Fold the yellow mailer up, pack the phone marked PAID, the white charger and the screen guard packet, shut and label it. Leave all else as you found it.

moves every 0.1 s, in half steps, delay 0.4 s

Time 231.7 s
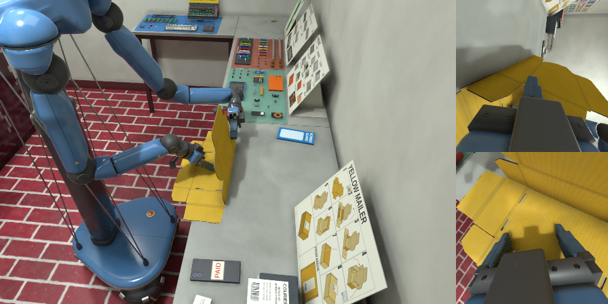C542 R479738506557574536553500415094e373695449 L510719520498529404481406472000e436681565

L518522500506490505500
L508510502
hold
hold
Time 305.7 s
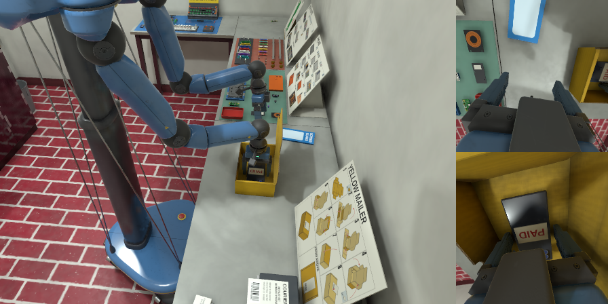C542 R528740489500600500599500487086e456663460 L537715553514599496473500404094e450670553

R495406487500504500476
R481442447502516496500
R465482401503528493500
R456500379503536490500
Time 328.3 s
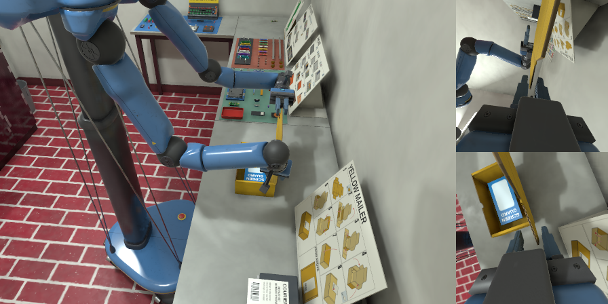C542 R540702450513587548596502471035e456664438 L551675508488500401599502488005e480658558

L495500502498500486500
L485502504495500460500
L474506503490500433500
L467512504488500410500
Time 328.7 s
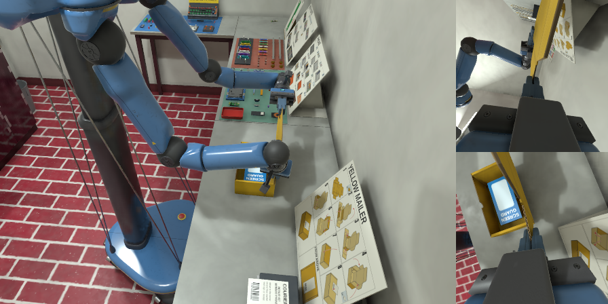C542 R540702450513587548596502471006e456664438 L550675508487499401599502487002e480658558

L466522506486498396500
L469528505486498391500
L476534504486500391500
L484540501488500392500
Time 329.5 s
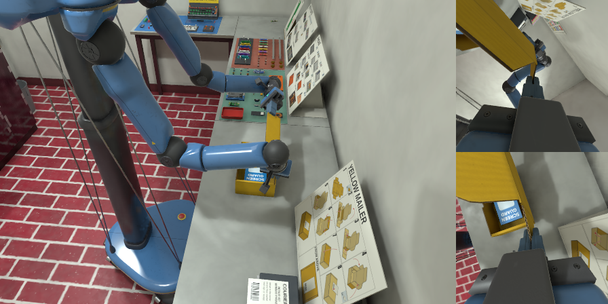C542 R540703450513587548596502471006e456664438 L540682509486499401540408495002e471663557

L519532498489496404500
R499500502 L521526497488496410500
L522520495489498421500
L517512497492498447500
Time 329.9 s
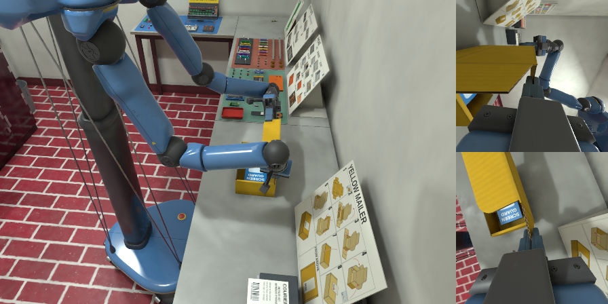C542 R541702450513587548596502470006e456664438 L540691509486499401465407506002e475661558

L505504498496498480500
L491490500504498529500
L479478503509498573500
L475470501513498593500
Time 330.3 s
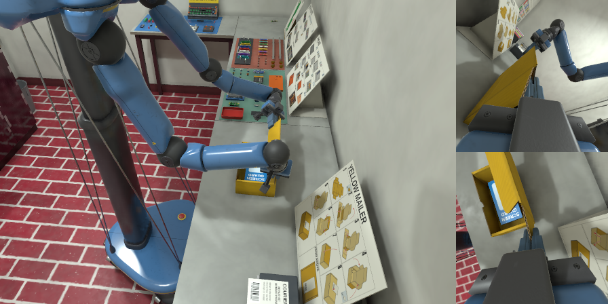C542 R541702450513587548596502470006e456664438 L544696509486500401417445511002e484656559

L479466501513498597500
L487462500510498598500
L494462499511498596528
L498474499507498568500
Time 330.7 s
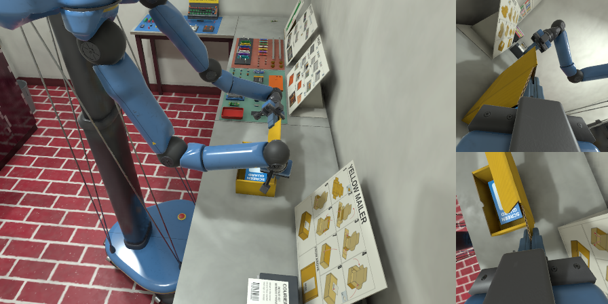C542 R541703450513587548596502471006e456664438 L542694509486501401439421508002e476661558

L500488500502498528500
L500498500499498506500
hold
hold
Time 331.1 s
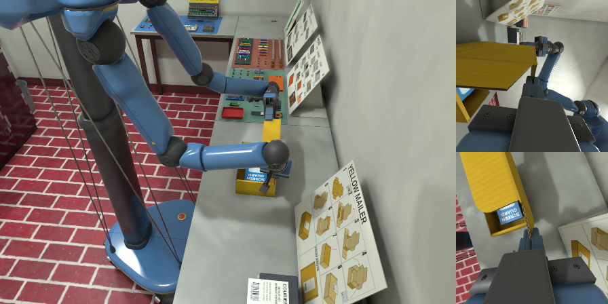C542 R541703450513587548596502470006e456664438 L539686509486501401505400499002e471663557

hold
L501498521501500503500
L506496547502500505510
L508500553512502479500
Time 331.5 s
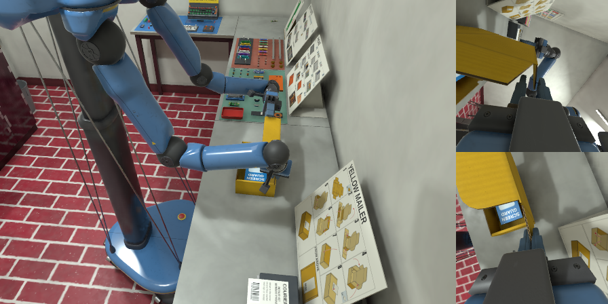C542 R540703450513587548596502471006e456664438 L539686509487500401511401499030e471663557

L510504540528506442500
L509508531537510423500
L508508528539514419500
L512508526539520423500
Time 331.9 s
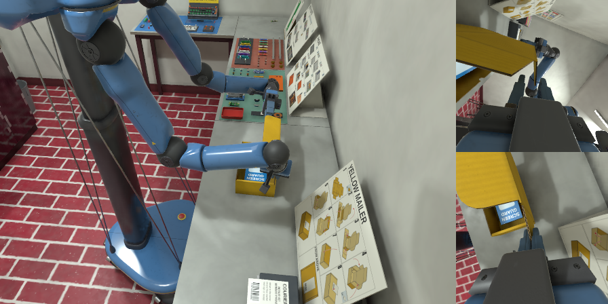C542 R540703450513587548596502471006e456664438 L540685516487502401511401497030e472662560

L514508522538526430500
L514508522541530433500
L515506525540532435500
L515506525539534441500
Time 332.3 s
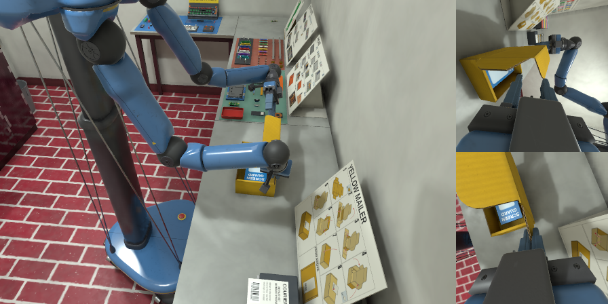C542 R541703450513587548596502471006e456664438 L542687523489536407455415472040e470663560

L516506523540538448500
L518506513540544455500
L521508501539548461500
L517522488528536474500
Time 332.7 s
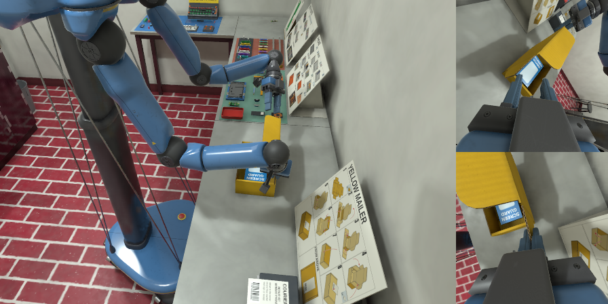C542 R540703450513587548596502471006e456664438 L545689528496567425415458468040e470663558

L508540475
L499550471501504498500
L498550472
L499534479
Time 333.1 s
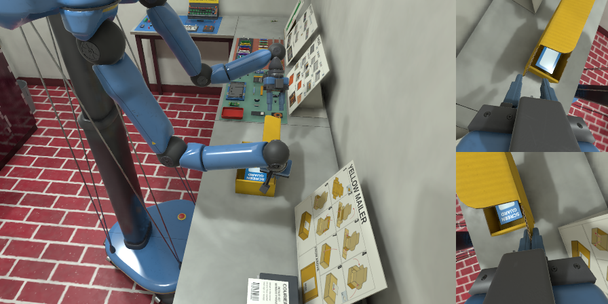C542 R540703450513587548596502471006e456664438 L550691530500586449400495492040e473662555

L499516488
hold
hold
L500500500500498500460
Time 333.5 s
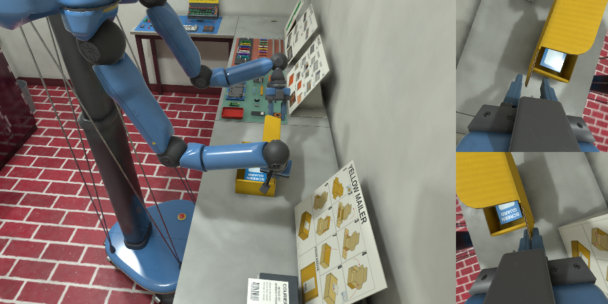C542 R540703450513587548596502471006e456664438 L550701524500587451400497496040e471663553

hold
hold
hold
hold
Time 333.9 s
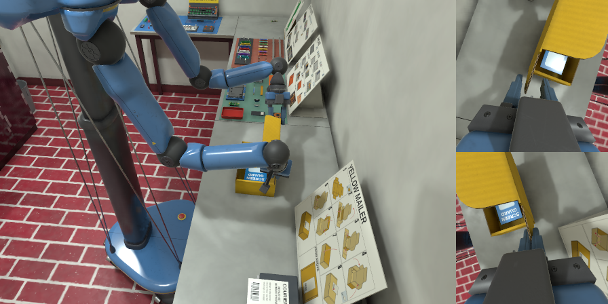C542 R540703450513587548596502471006e456664438 L550702523500587450400497496040e471663552

hold
hold
R492500503499518497500 L493500501500486496500
R482500509497544492500 L485500499500464491500
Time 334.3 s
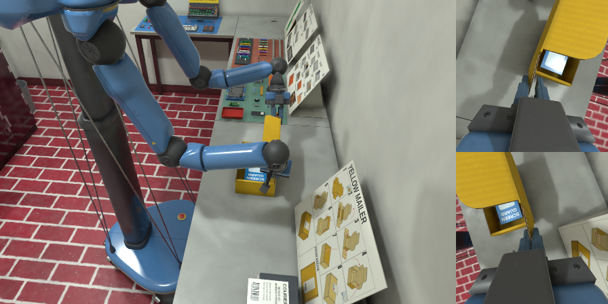C542 R540703450513587548596502471006e456664438 L550703523500587451400497495007e471663552

R472502517497570492500 L473500496500436491500
R467502526501588494500 L465500490498412495500
R469504532503592490500 L462502482495408493500
R474506532504584487500 L467506477491416487500
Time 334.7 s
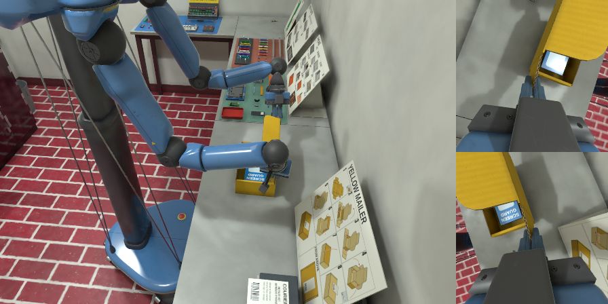C542 R540703450519587546592501462006e449667440 L549703523506587451401500487006e464666552

R477508529504576482500 L469508476490424484500
R481512526506568478500 L473510478487432481500
R483514525507560477500 L476512480485440480500
R483514525509556476500 L477514482485444480500
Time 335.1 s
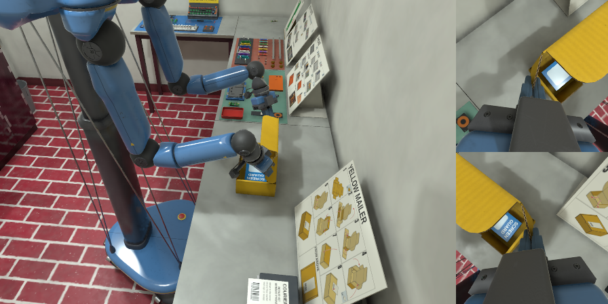C542 R533703455548584525551496414006e425671445 L542703521539584463427504432006e439671552

R483518521509548471500 L478516485485454475500
R483522516507538468500 L479520488483462470500
R482524514504528464500 L480522490483472467500
R483526507500514462500 L482526496488486465500
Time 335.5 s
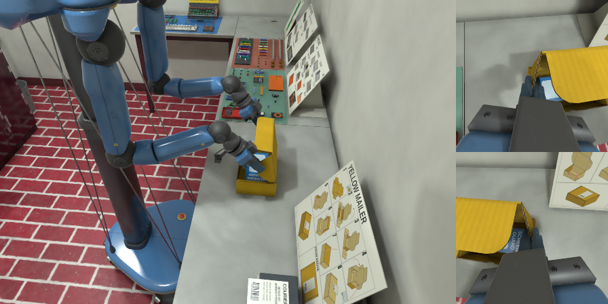C542 R529705461567574499503496400006e411671443 L537705517565574482470503405006e424671557

R485526504498504463500 L482528500493496463500
R486526502493498468500 L486528502496502467500
R488526501492496472500 L488526503499504471500
R489524499493496472500 L491526505500504471500
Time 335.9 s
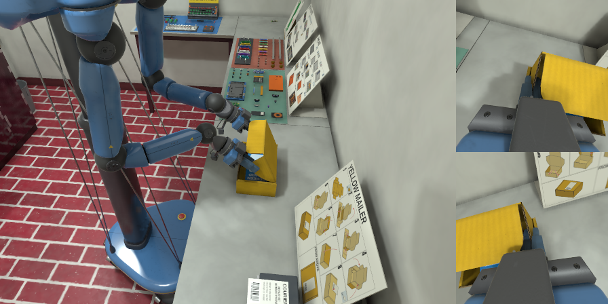C542 R525709464583554483477505403006e405669437 L532709515584554494495495400006e417669564

R492520498492494476500 L494522504502506477500
R495516497491494482514 L496518503502506481500
L499510502503504490500
R500502500499500497500 L500504500
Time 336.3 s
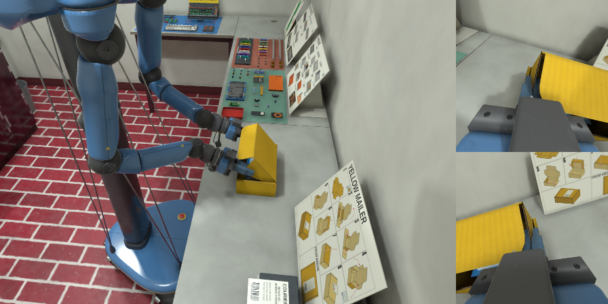C542 R522715464594531483480505402006e404669434 L529715515595531491493495400006e416668567

L500502500500500500500
hold
hold
R496500500
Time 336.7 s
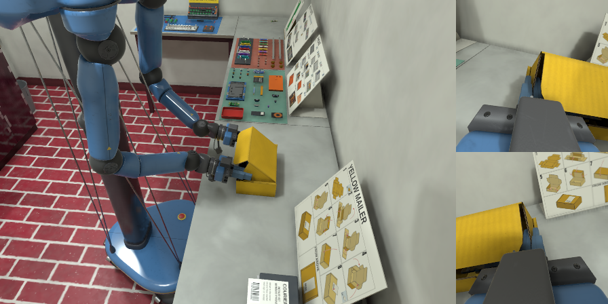C542 R521718464597519485484503401009e405669435 L528717515597519488488497401006e416668567

R474496503
R449494504
R441494503
R448494497
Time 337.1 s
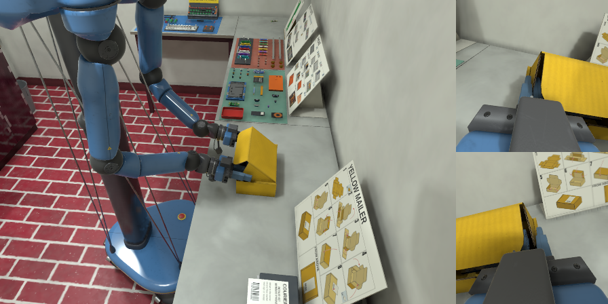C542 R521718464597519485484503401020e405669435 L528718515597519488488497401006e416668567

R460490468
R469484436502502501500
R485480430515516501500
R501476443531534500500
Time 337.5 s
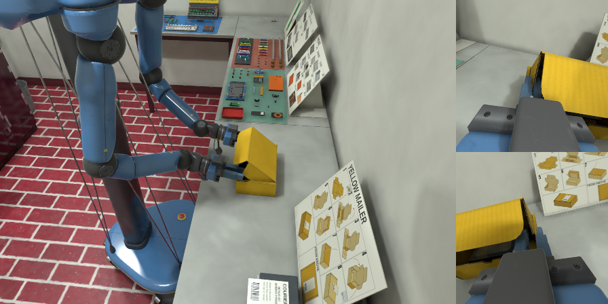C542 R511716465597519485484503401020e400667427 L528718515597519488488497401006e416668567

R510474452539542501500
R511476454541542502500
R511472463542542500500
R511466477545540499540
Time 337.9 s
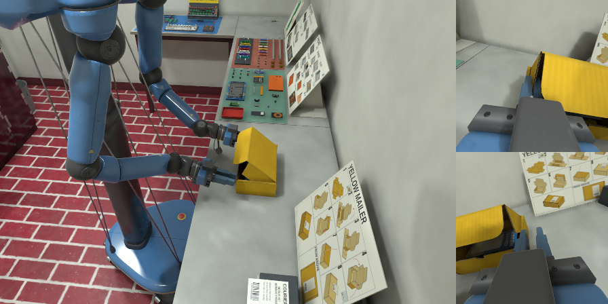C542 R505713453595521478476511404020e392664425 L528718515597519488488497401006e416668567

R512462484549538499540
R515462487551538500540
R522456506567542503540
R529450532585542508540
